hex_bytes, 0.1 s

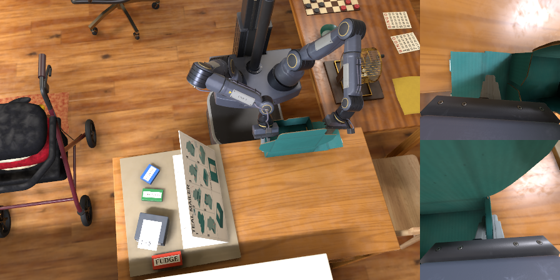R 288 1699 697, 8 82 -57, -99 0 -14, 9. L 574 1687 764, -25 94 -23, -95 -28 -11, 0. Base. Camera 2575, 2 92 40, 100 -2 0

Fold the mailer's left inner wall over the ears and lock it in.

800800800800800800F0D77070677276378B7E0FEF800800800
